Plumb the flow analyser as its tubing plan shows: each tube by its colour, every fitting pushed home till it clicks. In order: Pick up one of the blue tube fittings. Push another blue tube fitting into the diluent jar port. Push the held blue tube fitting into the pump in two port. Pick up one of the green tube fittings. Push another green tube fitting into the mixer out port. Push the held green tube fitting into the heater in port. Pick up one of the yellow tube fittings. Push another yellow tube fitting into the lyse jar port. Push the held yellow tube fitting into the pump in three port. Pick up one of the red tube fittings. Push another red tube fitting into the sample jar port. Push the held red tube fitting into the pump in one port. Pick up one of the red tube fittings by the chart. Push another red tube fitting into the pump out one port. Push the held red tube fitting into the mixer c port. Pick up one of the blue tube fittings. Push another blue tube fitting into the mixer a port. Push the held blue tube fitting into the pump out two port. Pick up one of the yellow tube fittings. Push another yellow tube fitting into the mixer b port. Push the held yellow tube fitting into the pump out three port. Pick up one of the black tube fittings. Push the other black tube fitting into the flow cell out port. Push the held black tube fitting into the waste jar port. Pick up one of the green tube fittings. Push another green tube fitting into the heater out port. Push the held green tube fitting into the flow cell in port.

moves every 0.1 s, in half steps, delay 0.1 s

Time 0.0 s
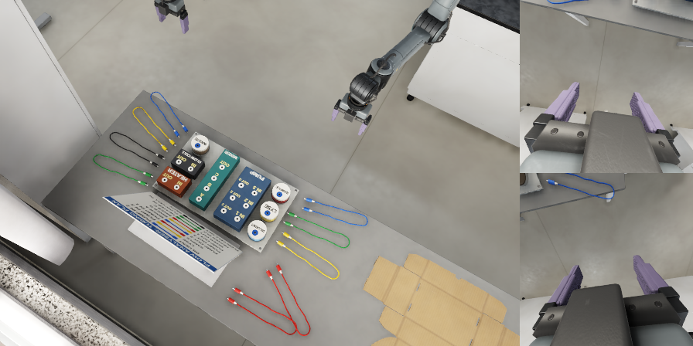C564 R429796544500600500414500551094e515745572 L588808447500600500414500551094e651754513

hold
B501502495
B505508484
B510515468
B514522453
B517527443
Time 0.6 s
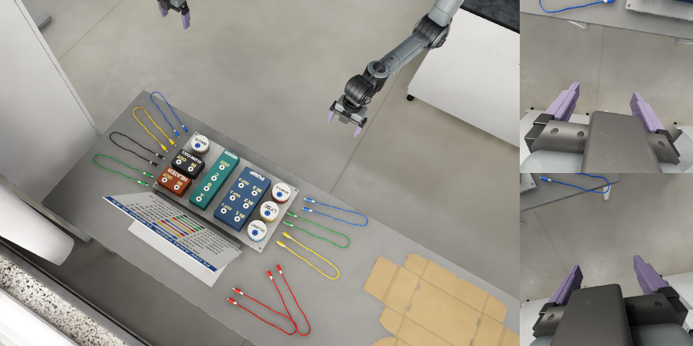C564 R431796554500600500419500559094e520745574 L581808443500600500419500559094e649754503

B520531436
B521532432
B520531433
B519528439
B516524448
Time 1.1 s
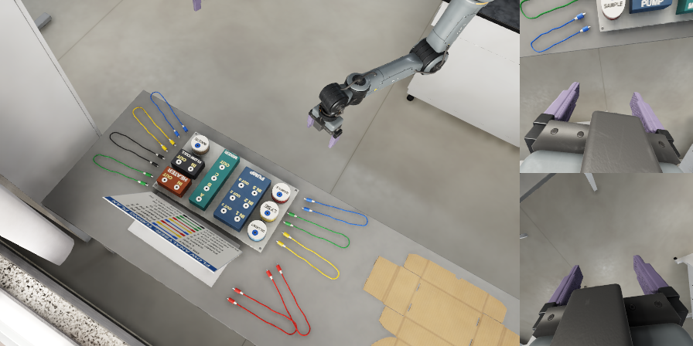C564 R443796580500600500436500577094e534746577 L560808435500600500436500577094e641754476

B512519459
B506512474
B501504490
hold
hold
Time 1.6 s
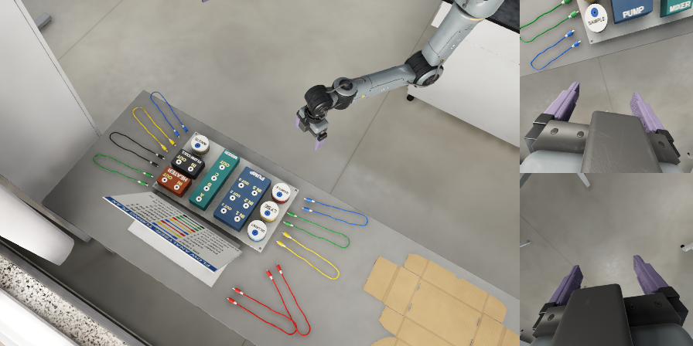C564 R449796588500600500443500582094e539745578 L553808435500600500443500582094e637754468

hold
hold
hold
R491496486502494504460 L497496486496506502460
R483490467504486510460 L493490470488512504460
R474480439507478516460 L486482447480522509460
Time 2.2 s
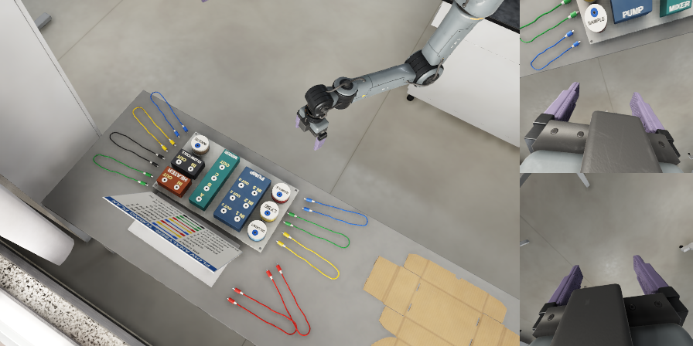C564 R447795586498600501440498580094e539746578 L553807433499600497445502584094e638754466

R467474417509470522500 L483476427474530513460
R460466395509462530460 L477466411467538515460
R461460379509456532460 L474460403461544516462
R469456367509456532460 L472452405458548514500
R479454365507458532472 L473446413460548512500
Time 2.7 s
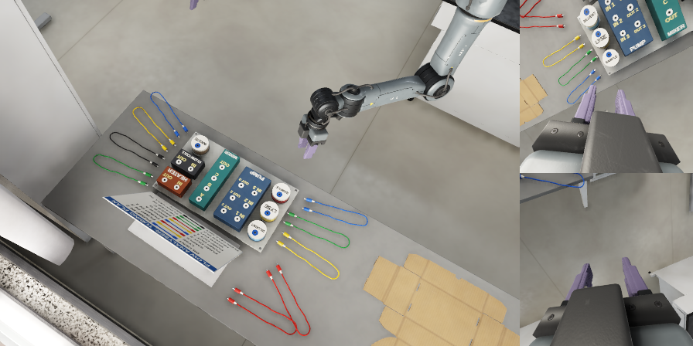C564 R438786559472596505420474554041e541747574 L547798410481594471475524594023e645751448

R491454366503458530500 L475444421460548510500
R501456366503458530500 L475442429458548508500
R511454363501460530500 L478438437458550506500
R521454365501460528500 L478436445458550504500
R531452369499460526500 L480438453458548500500
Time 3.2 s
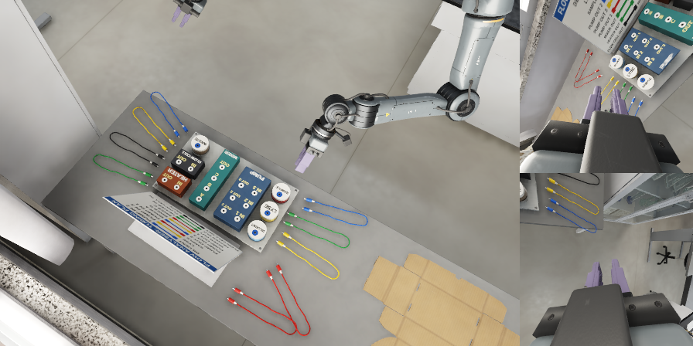C564 R438774521446584492417448520021e541747574 L540782390456576452515559579021e655739424

R539452370497462526500e500500492 L482438459458546500500
R549452374497464526500 L485438469458546498500
R557452378495466524500 L487440474458548496500
R565452381495466524500 L489442480456548496500
R574452383495464522500 L493442486456546496500
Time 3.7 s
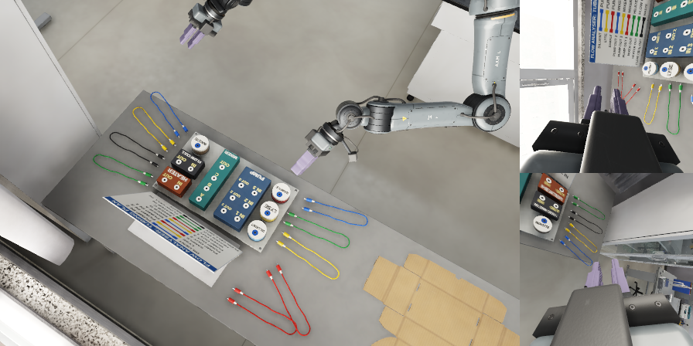C564 R451760486434568469430429494021e538745574 L535765380435556449544583534021e662723408

R580452391493466522500 L498448494458546494500
R588450395491466522500e490494488 L500450498458546492500
R596450402491466522500e493496484 L506454502456546490500
R602450406491468520500 L512456506456546490500
R605450414489468518500 L516460511458546490500
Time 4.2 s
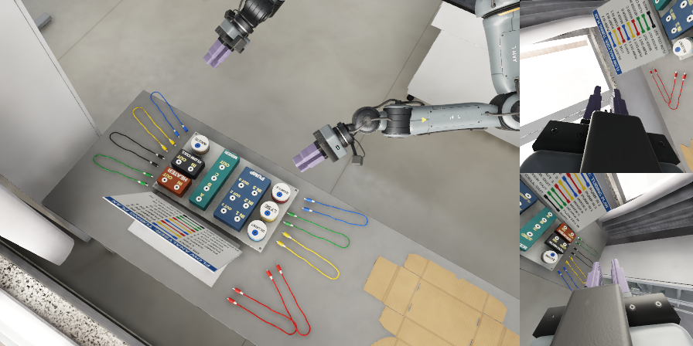C564 R476747456435551444451415480021e534743570 L536751379418543461554581476021e671709400

R609448422487468519500 L521464515458546490500
R617448429487470519500 L527468517458546490500
R622448435487470519500 L533472519458548490500
R624448443487470519500 L541474520460548490500
R626448451485472517500 L547478524459548488500
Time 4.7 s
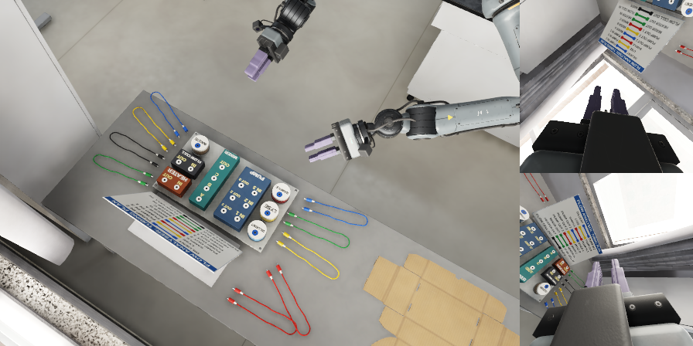C564 R508732436447532421474406479021e533742563 L543741384410540484538554425021e681692397

R631446459485472515500 L555480526459548488500
R633446467483472515500 L563480526462548489500
R633446477483472515500 L573480527462550489500
R634446485482472513500 L579482527463550487500
R620452491482476511500 L577484525470546489500
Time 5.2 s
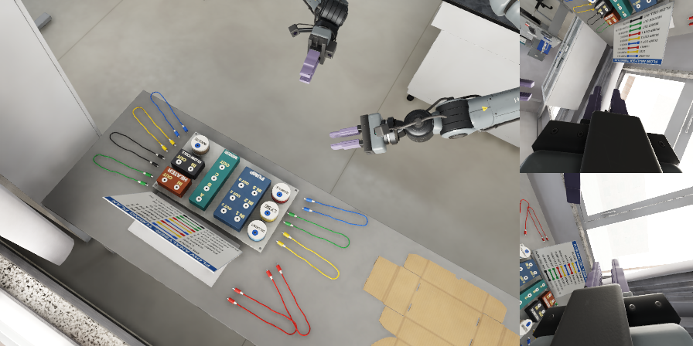C564 R545717427468512406492401490021e538743555 L561736391413549509500517402021e691670400

R602460496484480511500 L569484523476540491500
R572470501490486506500 L553490516482528493500
R544482500494490504500 L534494511490518496500
R522492499 L516498505496510498500
hold
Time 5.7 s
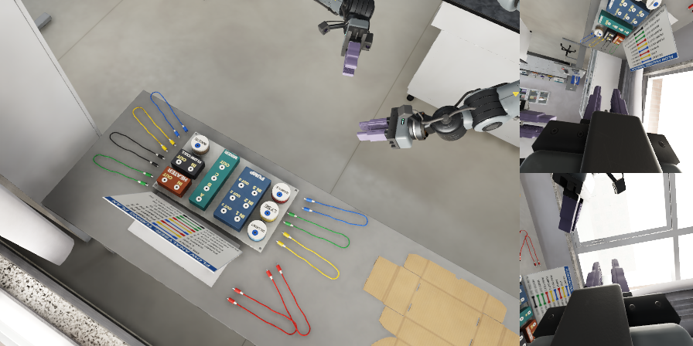C564 R566709426481500402500400500021e542744552 L576733396421557523473500404021e695657403

hold
hold
hold
R500506500 L500506500
R500512500e500514502 L500512500e500514500
R500520500e500524500 L500520500e502522502
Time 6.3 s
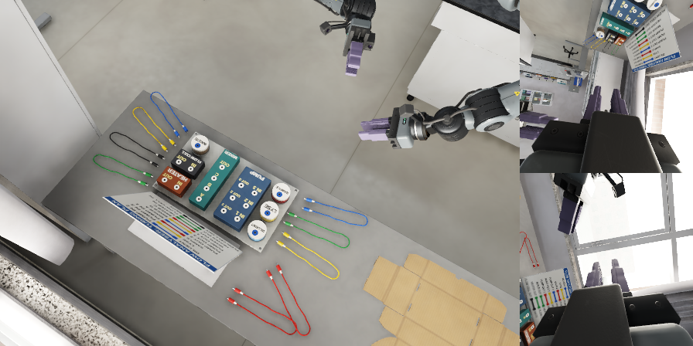C564 R566710426481500402500400500021e542745552 L576734396421558523472500404021e695659403

R500524500e500528500 L500526500e502528502
R500530500e500532500 L500530500e500530500
R500536500e500538500 L500536500e500536500
R500542500e500542502 L500542500e500542500
R500546500e500542504 L500546500e500544498
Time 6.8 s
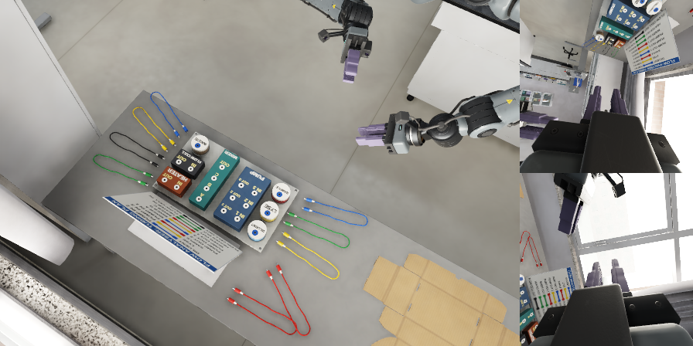C564 R566718426481500402500400500021e542755552 L576742396421557523472500404021e695668403

R500552500e500542506 L500552500e498546498
R500548500e500540504 L500548500e498544498
R500540500e498538502 L500540500e500538500
R500534500e498538500 L500534500e502536502
R500536500e500540500 L500534500e502536502
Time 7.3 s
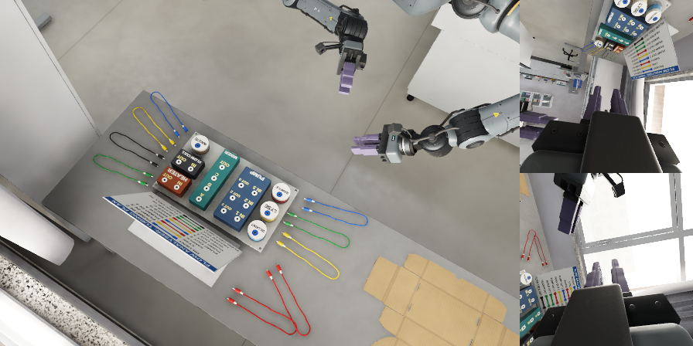C564 R566731426481500402500400500021e542766553 L576755396421557523472500404021e695680403

R500538500e500540500 L500538500e500538500
R500540500e500540502 L500542500e500540500
R500538500e500540500 L500540500e500540500
R500540500e500540500 L500540500e500540500
R500538500e498540500 L500538500e500538500
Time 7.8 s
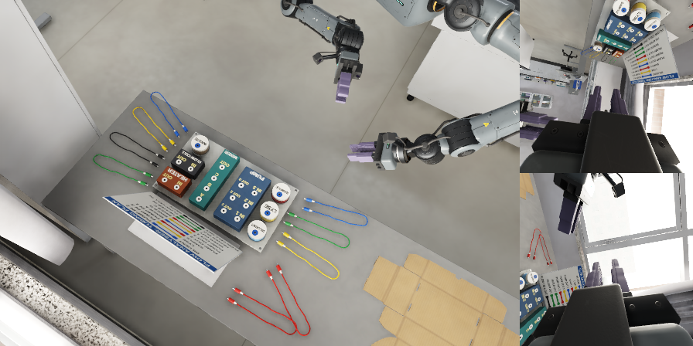C564 R566742426481500402500400500021e542777553 L576766396421557523472500404021e695691403

R500542500e500540502 L500540500e500540500
R500538500e500538500 L500536500e502538500
R500536500e500538500 L500536500e500538500
R500536500e500538500 L500538500e500538500
R500538500e500538500 L500538500e500538500
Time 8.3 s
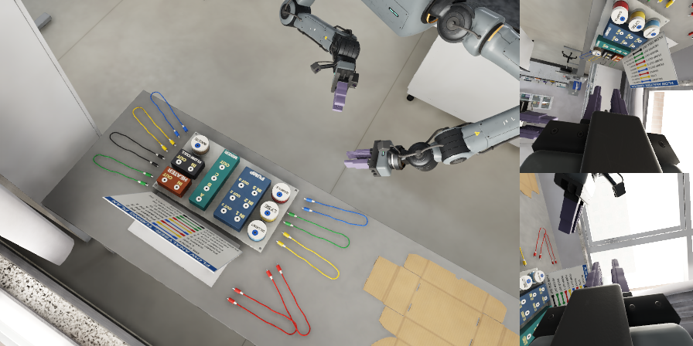C564 R566753426481500402500400500021e542788553 L576777396421557523472500404021e695702403

R500538500e498538500 L500538500e500538500
R500538500e498540500 L500538500e500538500
R500542500e500542502 L500542500e500540500
R500542500e500542502 L500542502e500540500
R500540500e500540500 L500540500e500540500
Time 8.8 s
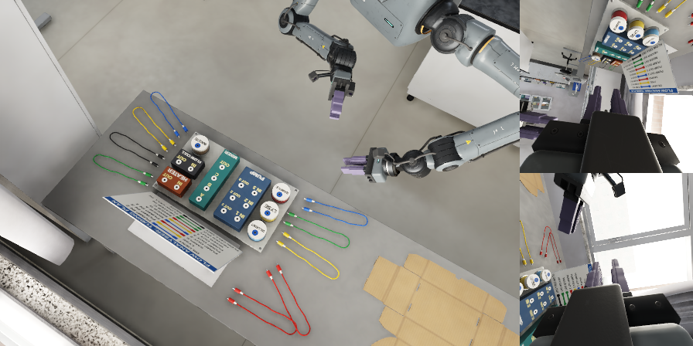C564 R566764426481500402500400500021e542799553 L576788396421558523472500404021e695713403

R500536500e500538500 L500536500e500538500
R500536500e500538500 L500536500e500538500
R500540500e500540502 L500540500e500540500
R500540500e500540500 L500540500e500540500
R500540500e500540500 L500540500e500540500
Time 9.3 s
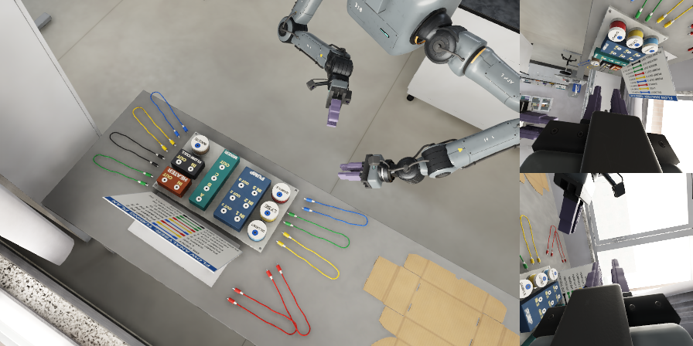C564 R566775426481500402500400500021e542810553 L576799396421557523472500404021e695724403

R500538500e498540500 L500538500e500538500
R500540500e498540500 L500540500e500540500
R500540500e500540500 L500540500e500540500
R500540500e500540500 L500540500e500540500
R500540500e500540500 L500540500e500540500
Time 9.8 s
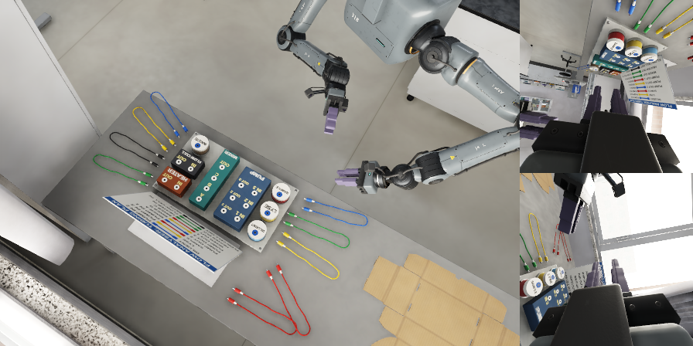C564 R566786426481500402500400500021e542821553 L576810396421557523472500404021e695735403

R500542500e500540502 L500542500e500542500
R500538500e500540500 L500538500e500538500
R500538500e500540500 L500538500e500538500
R500538500e500540500 L500540500e500540500
R500540500e500540500 L500540500e500540500
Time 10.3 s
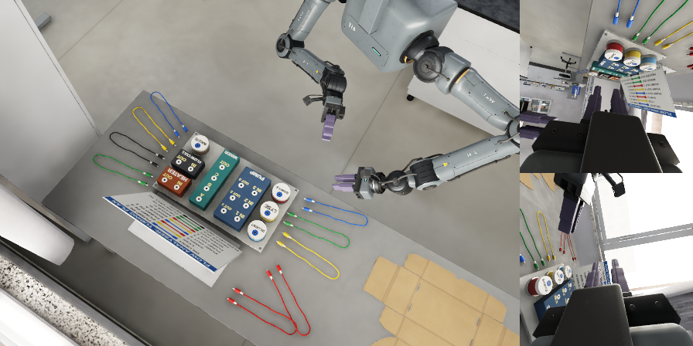C564 R566797426481500402500400500021e542832553 L576821396421557523472500404021e695746403

R500540500e500540500 L500540500e500540500
R500536500e500538498 L500536500e502538502
R500530500e500538496 L500530500e502534502
R500524500e498534496 L500524500e502528502
R500518500e498522498 L500518500e502520502
